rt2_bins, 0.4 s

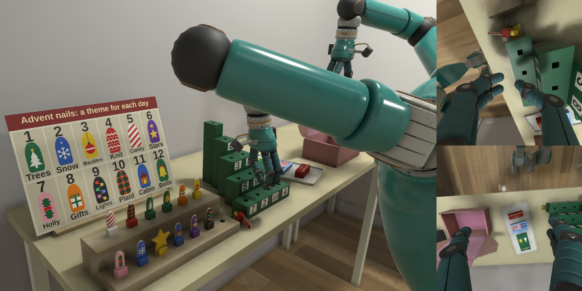R 393 -197 296, 0 0 -100, 0 100 0, 126, tips 0 -75 146, 12 74 147, -12 74 147. L 394 145 97, -9 -14 -99, 95 -31 -4, 18, tips 0 18 146, 12 -17 147, -12 -17 147. Base. Camera -59 794 449, 66 -68 -32, -71 -70 4

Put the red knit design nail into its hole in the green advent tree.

0 128 128 128 128 128 128 0 128 128 128 128 128 128 128 128 128 121 150 120 139 115 75 220 128 128 128 128 128 128 128 128 128 128 128 128
